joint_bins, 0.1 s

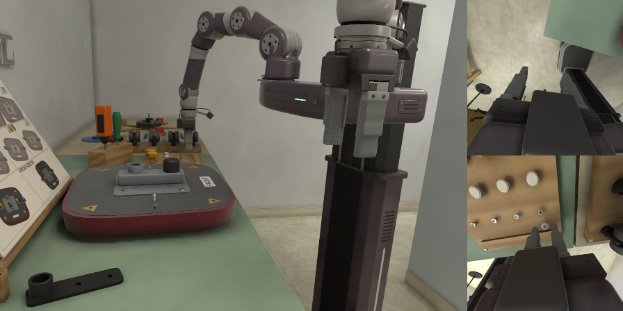R joints 66 62 16 82 0 20 -54, 232 -581 853, 0 0 -100, -21 -98 0, 26. L joints 43 11 26 112 0 31 -51, 297 406 1069, 0 0 -100, -14 -99 0, 68. Torso joints 822. Base. Camera 641 777 1156, -40 -89 -23, -91 40 4

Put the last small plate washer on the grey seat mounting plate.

127 133 128 124 128 127 129 70 128 128 128 128 128 128 128 184 128 128 128 128
